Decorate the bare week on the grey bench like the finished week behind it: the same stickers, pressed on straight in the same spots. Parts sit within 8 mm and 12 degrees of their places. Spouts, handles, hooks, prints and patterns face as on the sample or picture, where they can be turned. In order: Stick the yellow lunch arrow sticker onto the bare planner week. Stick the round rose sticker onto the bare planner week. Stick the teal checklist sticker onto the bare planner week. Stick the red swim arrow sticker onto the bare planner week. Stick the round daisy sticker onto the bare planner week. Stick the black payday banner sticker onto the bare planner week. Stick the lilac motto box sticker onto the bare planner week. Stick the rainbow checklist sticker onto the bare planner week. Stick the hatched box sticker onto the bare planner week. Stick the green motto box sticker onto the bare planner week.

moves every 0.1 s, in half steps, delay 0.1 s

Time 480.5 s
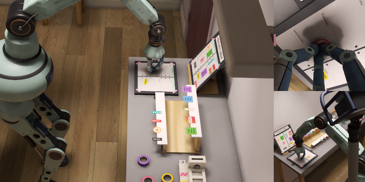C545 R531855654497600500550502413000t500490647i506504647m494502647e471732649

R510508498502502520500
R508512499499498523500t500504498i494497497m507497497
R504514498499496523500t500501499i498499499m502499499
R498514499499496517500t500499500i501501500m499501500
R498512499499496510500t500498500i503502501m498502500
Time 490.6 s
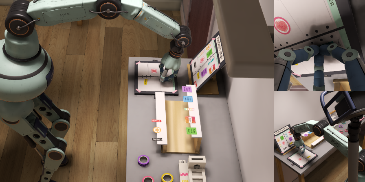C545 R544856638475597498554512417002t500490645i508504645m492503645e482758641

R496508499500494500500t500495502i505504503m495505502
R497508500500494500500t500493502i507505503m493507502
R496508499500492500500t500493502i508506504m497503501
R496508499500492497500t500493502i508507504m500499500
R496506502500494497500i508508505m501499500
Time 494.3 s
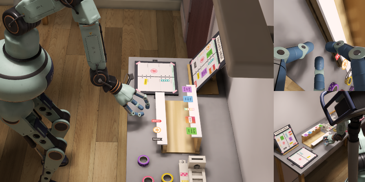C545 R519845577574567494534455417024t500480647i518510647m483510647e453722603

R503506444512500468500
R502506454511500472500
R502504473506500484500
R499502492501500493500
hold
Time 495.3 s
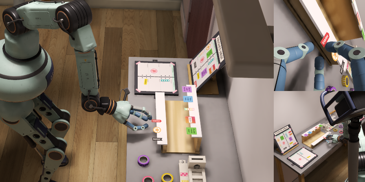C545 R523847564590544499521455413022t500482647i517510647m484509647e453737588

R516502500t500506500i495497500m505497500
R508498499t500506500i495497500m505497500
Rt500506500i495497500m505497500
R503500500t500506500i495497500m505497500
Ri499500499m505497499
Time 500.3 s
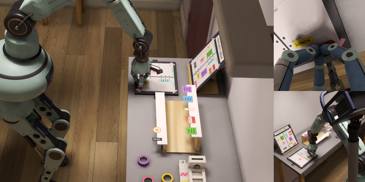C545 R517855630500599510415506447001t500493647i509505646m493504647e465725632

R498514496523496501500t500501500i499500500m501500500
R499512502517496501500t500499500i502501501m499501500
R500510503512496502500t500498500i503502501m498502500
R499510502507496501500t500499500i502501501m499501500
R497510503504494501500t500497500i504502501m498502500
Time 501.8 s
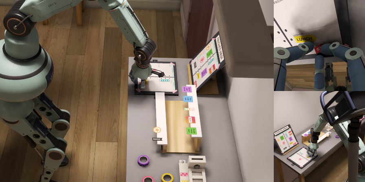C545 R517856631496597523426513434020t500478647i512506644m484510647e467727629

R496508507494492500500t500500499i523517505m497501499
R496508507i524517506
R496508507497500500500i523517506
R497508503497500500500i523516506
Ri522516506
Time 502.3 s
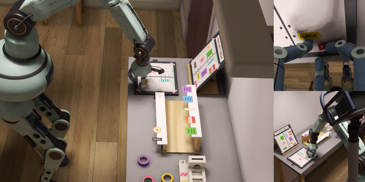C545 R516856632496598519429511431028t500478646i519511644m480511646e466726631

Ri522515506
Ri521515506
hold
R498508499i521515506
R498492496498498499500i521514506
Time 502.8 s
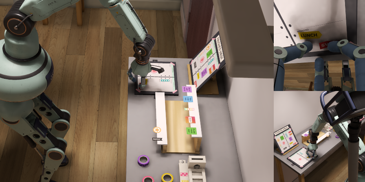C545 R516855632496598518429510430031t500478646i522514645m480511646e466726632

R501474493495494496500t500502500i510506505m502499500
R502468486491488489500i496497500
R502468476486480483500t500501500i490492496m501500500
R502474467482478482500t500502499i490493496m502499499
R501482462480478480500t500501500i492495498m501499500
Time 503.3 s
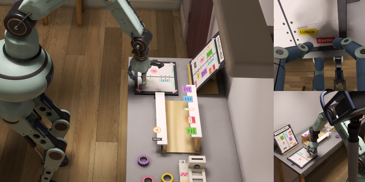C545 R516849629503599511436510424033t500479646i527517648m482511646e461720633

R502488457480476480500i496497500
R501490453479476482500i497498500m500500501
R500492450479476482500i496497500
R502492449480476480500t500502499i497498499m502499499
R500494448482476482500t500499500i498498500m501500500
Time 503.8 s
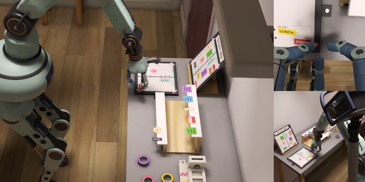C545 R517845616520598495456504410026t500480646i520512646m482510647e456714632

R500494445480476483500
R501496443482476482500t500499501m499500501
R502498442482476482500i499500500
R501500438483476483500
R502502433483474480500
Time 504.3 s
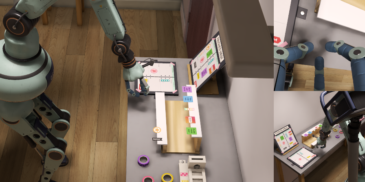C545 R518844601538591485478493403024t500480647i518510646m483510647e453712627

R503504432484474479500
R503504432486476480500
R502506430486476480500
R502506430487476478500
R502506430487476476500
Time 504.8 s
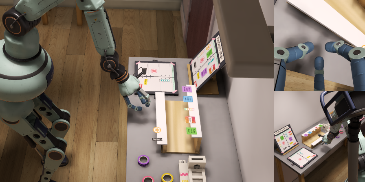C545 R519844583558579483499481402024t500480647i517510646m482510647e453716615

R503506432487476476500
R503506432488476474500
R503506434490478475500
R502506436490478475500
R502506439488478474500
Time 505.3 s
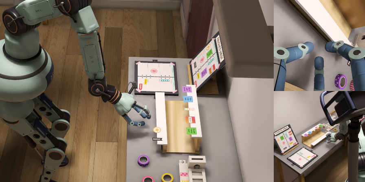C545 R520845564577563490514468406024t500480647i517510646m482510647e452726597

R501506446490480475500
R501504456491484479500
R501502477493492489500
hold
R500500500
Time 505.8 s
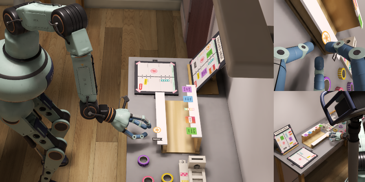C545 R521846552588547499522456413024t500480647i517510646m482510647e449738583

hold
hold
hold
R514504502501500496500
R528508501501498493500t500506500i496498501m505497500
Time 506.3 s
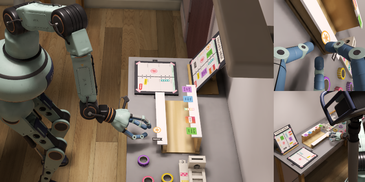C545 R521846552589546498522456413024t500480647i517510646m482510647e450739583

R531508500
R526506501t500506500i496497500m505497500
R517500501t500506499i494497499m506497499
R510498501t500506500i495497500m506497500
Rt500505500i495497500m505497500
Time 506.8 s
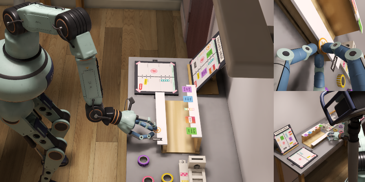C545 R528847552590544500521455413008t500489646i511507647m489506647e453742584

R501500498t500505500i495497500m505497500
Ri498499499
Rt500504498i495497497m505497497
Rt500507496i490495494m509495494
hold
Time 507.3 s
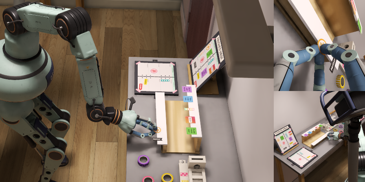C545 R528847552590544499521455413001t500493647i509505647m493504648e453742584

R500498500t500507496i489494494m510494494
R497486500500500503500
R495472503501502508500
R486452514498506514500t500508496i489494494m510494494
R479434534497510516500
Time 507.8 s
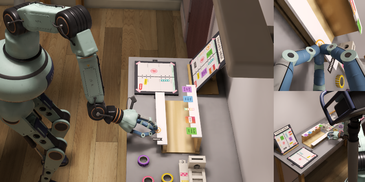C545 R529846552587549498522457412001t500492647i508504647m493503647e452736588

R481438568497508519500
R504474588500504521500t500508496i491495494m510495494
R520494596500502521500i490494494
R522498600499500520500t500507496i492495495m509495494
R520498603499498520500t500506497i493496496m507496495
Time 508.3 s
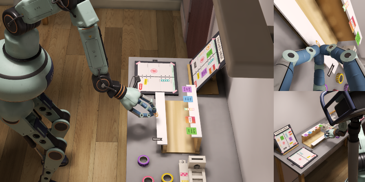C545 R528836569579561493524459412000t500493647i507504647m494503647e451721603

R521498602499498520500
R522498600499496517500
R521498599499496517500m508496496
R519500601499496517500
R522502600500496516500
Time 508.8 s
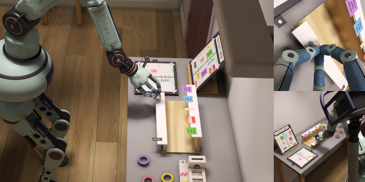C545 R533836597567574494533463413000t500493647i507504647m493503646e453714621

R522510600501496517500
R522516598501496517500
R523520596501496517500
R525524597501498517500
R525524597501498517500
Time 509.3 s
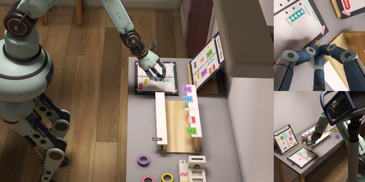C545 R540840627553585496542470414000t500493647i507504647m494503647e459716638

R524526599503498515500
R524526599503498515500
R522526598504500517500
R523526593505500515500
R519524582504500517500
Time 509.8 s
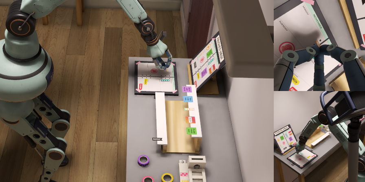C545 R546846651541591498546478414000t500493647i507504647m494503647e464723648

R509524555503500524500
R498522527502500531500
R492520509500500534500
R487518502500500534500
R490514499501500533500i493495496
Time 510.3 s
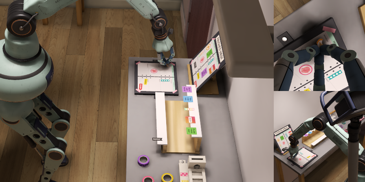C545 R546852664517598500549491414000t500493647i507504647m494503647e471734654

R494510498501500530500i493495496
R498508499500500518500t500508496i492495496m509496495
Rt500506497i493495496m508496496
hold
R498500499500500500500
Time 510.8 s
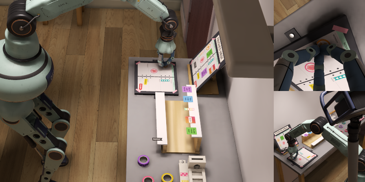C545 R544855664497600501550502414000t500493647i507504647m494503647e476743654

R501500498
R504502498499498507500
R507504498498498514500
R510510498499498520500
R508514499499496523500t500505498i495497497m506497497
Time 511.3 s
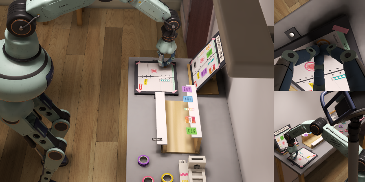C545 R545855664492600500551505414000t500493647i507504647m494503647e478746654

R504514498499494520500t500502499i498499499m502500499
R500514500500496516500t500499500i501501501m499501500
R498512499500496513500t500497500i503503501m498503500
Rt500500499i502502501m500502500
R496510499499496504500t500498500i504503502m498503500
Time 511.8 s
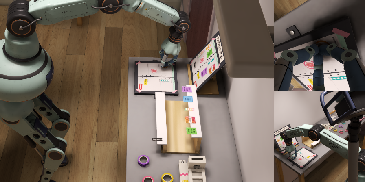C545 R546856664476597499553513416001t500491647i507503645m492502647e482761654

R496510499499492502500t500496500i505504502m497504500
R496508499500492500500i506505502m496505500
R496508499500494500500t500493501i509506504m493507501
R496506499500494497500t500492501i510507504m493508501
R496506499500492497500i511508505m495507501
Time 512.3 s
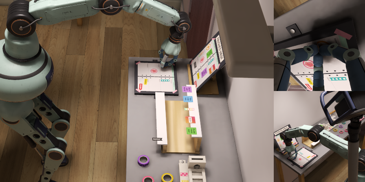C545 R545856664475597498557513419004t500490646i508504643m490504645e482762655

R497506500501492498500t500494501i511510505m497504501
R497506500501494498500t500492501i514512506m496504501
R497506500500492497500t500492501i515513506
R497506497500490497500t500496500i518514506m494504501
R494506498501490498500t500501500i519514506m498500500
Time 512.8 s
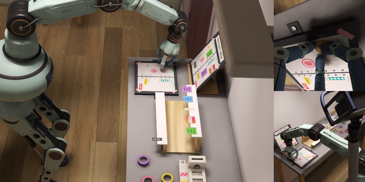C545 R544856663478597496564511424020t500479647i512506643m483512647e481757655

R493508496501492496500t500499500i522516506m498500500
R493508496i521515506m499499500
R491508498500498497500i521515506
Ri520514506
R500512500500500500500i520514506
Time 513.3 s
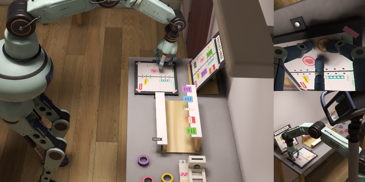C545 R543855663481598496568510427028t500478647i519511644m481512647e480752655

hold
hold
R498492493498502499500i520513506
R493472484495502496500t500502500i509506505m502499500
R482462456492500488500i497498500
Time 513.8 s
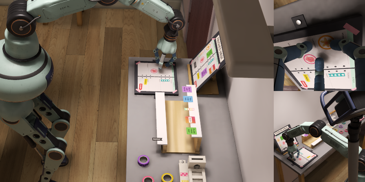C545 R542853662483598495568508427037t500478647i530519649m481511647e479750654

R470462427487500481500t500502500i488492497
R457470411485500477500i489492497
R454482409488500477500t500502500i495496498m503498499
R454490409491500477500t500505498i493496497m507496497
R456492407491500477500t500499500i497499500m499500500
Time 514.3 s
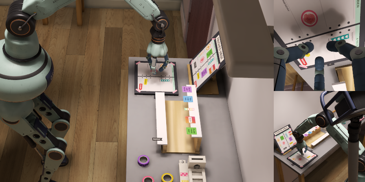C545 R533846640502599485567488427024t500481647i519511647m484510646e469729648

R456492407495502478500t500498501m498501501
R454492406498502477500
R456494407499504476500t500499500
R457494406502506473500
R465496405505506473500
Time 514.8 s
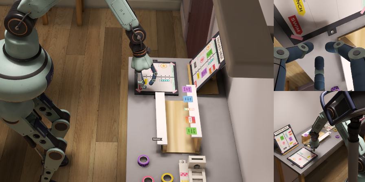C545 R521844615524595482560471426023t500480647i517510647m483510647e458715636

R475498400505506473500
R488502397506508471500
R496504394509508468500
R501502393510508469500
R504504393512506468500
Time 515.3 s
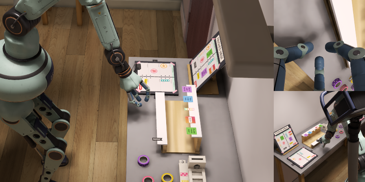C545 R517844584551585486544461419023t500480646i517510647m483510647e452715616

R504506396510506467500
R503506398509504465500
R503506400510502464500
R504508403511500465500
R504508406509498465500
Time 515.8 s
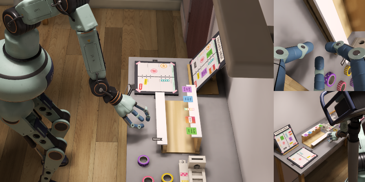C545 R519845557575566493528458414023t500480646i517510647m483510647e450727593

R503508413507496467500
R503506426506494471500
R502504442504494477500
R500502469502498486500
R499502492500500494500
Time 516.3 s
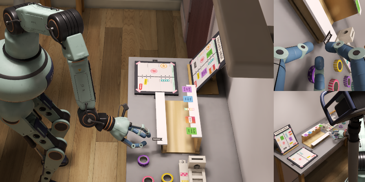C545 R520846540588548499523457413023t500480646i517510647m483510647e446740579

hold
R502500501
R503500500
R514504502500500497500
R527506502501500493500t500505500i496497500m505497500
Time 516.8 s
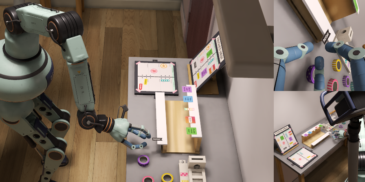C545 R520846539589546499522456413023t500480646i517510647m483510647e446741578

R530506502
R526504501t500505500i495497500m505497500
R517502501t500505500i495497500m505497500
R510500501t500505500i495497500m505497500
Rt500505500i495497499m505497499
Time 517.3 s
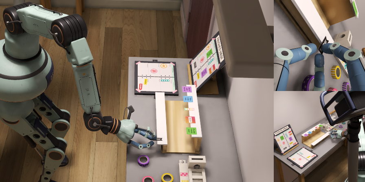C545 R527847540590544499521456413009t500487647i511507647m489506647e449745578

Rt500505500i495497499m505497499
Rt500505500i499499500m505497500
Rt500503500
Rt500502498i496497497m503498497
Rm503498497
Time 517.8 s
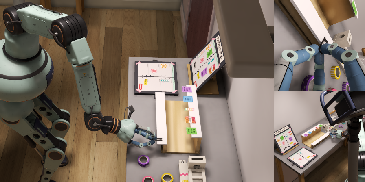C545 R527847540590544499521456413002t500491648i509505648m493504648e449745579

hold
Ri496498498
R497492500500500503500
R497478500500500506500
R493464505504506511500
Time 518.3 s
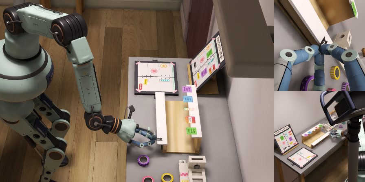C545 R527846540589545499521456413001t500491646i508505647m493504647e449744579

R487454512508514515500
R486456525513522516500
R488468539517524517500
R491480553520524517500
R494490563520524517500
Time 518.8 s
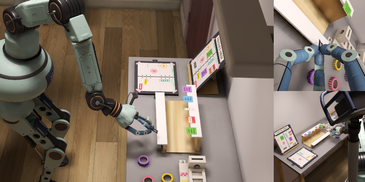C545 R524836548581558490510471405001t500491646i508505647m493504647e447726592

R496496573518524518500
R498498577518524518500
R498498580521524518500
R497498581520524517500
R497498584518524518500
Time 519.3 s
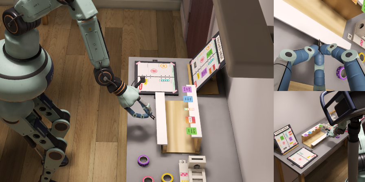C545 R522836566568572486492488401001t500491646i508505647m493504647e448717605

R497498587518526518500
R497498587517526517500
R497498590517526517500
R496500591516526519500
R496500594514528517500
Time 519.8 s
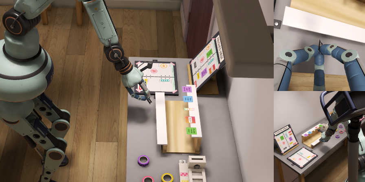C545 R521836590552584484469501405001t500491646i508505647m493504647e448710621

R496502594514528517500
R498506595514528517500
R499512591514528517500
R500516589513528516500
R501518588511528518500
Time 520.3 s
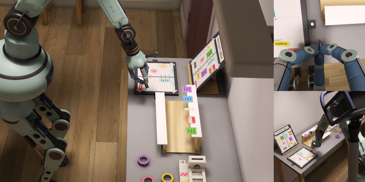C545 R520838618531594485442506419001t500491646i508505647m493504647e451709636

R502522584510530519500
R504524582510530519500
R504524582510530519500
R505524580509530518500
R505524580509530518500
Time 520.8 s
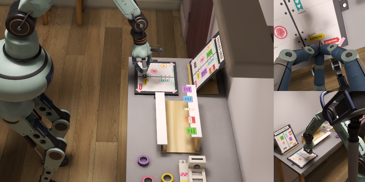C545 R520844641510599487421500439001t500491646i508505647m493504647e459716646

R503524574508524515500
R501524561509516511500
R501526548512510505500
R500526537514504502500
R501526527514500502500
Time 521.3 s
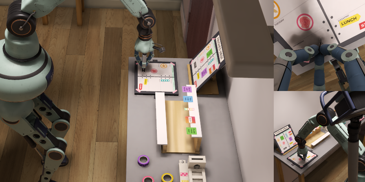C545 R521851657500600496413498450001t500491646i508505647m493504647e464723651

R500526518516500500500
R501520511511500499500
R499508504506500500500
R500502503
hold
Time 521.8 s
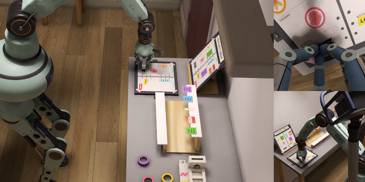C545 R521855660500600504413502450001t500491646i508505647m493504647e466725651

hold
R497502497506496500500
R495506496513492500500
R497510492520492501500
R498514490524494502500
